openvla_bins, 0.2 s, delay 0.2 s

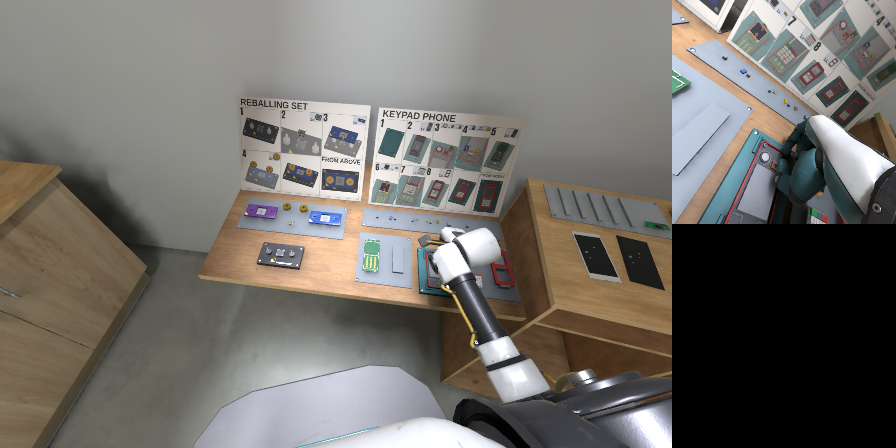R 299 90 808, 0 63 78, 18 -77 62, 2, tips 18 34 106, 18 58 108, 7 44 68, -10 41 61, -22 40 56. Base. Camera 701, 0 -63 -78

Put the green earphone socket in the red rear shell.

129 128 129 128 128 128 0 128 128 128 128 128 128 128 128 128 128 128 128 128 128 128 128 128 128
